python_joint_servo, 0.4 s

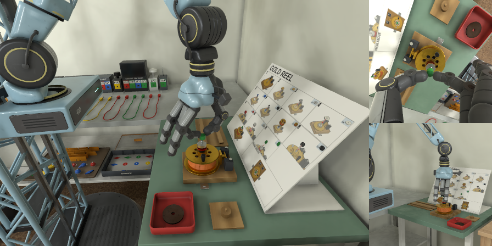R joints -21 32 -49 125 39 39 105, 541 -179 125, 0 0 -100, -95 -32 0, 10, tips 0 -18 158, 30 106 170, 0 15 160, -30 106 170. Torso joints 485. Camera 444 -643 420, 9 88 -47, 99 -12 -4
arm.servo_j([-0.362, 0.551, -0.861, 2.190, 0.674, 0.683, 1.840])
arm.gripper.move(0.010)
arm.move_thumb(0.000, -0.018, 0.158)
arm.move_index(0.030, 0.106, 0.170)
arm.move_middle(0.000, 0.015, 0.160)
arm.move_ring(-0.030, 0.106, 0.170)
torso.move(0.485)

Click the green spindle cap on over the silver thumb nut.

arm.servo_j([-0.350, 0.560, -0.846, 2.196, 0.690, 0.668, 1.827])
arm.gripper.move(0.000)
arm.move_thumb(0.000, -0.016, 0.156)
arm.move_middle(0.000, 0.011, 0.158)
